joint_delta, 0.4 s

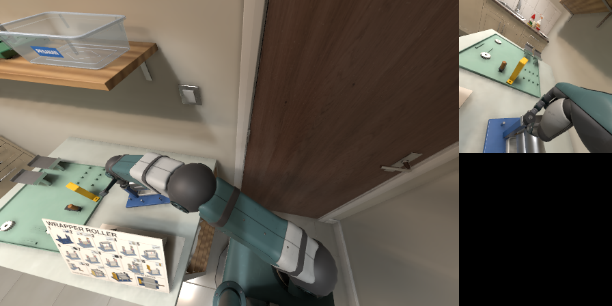R joints -77 55 65 23 8, 208 728 159, -8 3 -100, 33 94 1, 6, tips 9 33 123, 17 63 125, 7 45 63. Torso joints 660. Base. Camera 13 190 803, 59 13 -80, 21 -98 0

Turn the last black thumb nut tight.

R499498503501503509t502492500i500507500m500499503 B500500500
